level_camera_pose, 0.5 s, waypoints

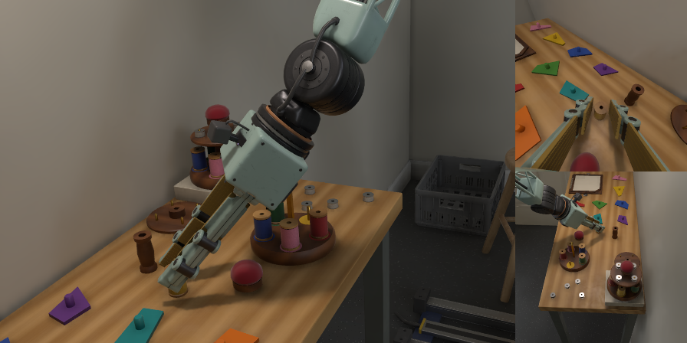R -158 441 711, -68 73 -9, -13 0 99, 38. Camera 487, -4 39 92, 100 9 0
R460610428432573491487500599038

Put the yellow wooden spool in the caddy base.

R461607428432573491487500599018
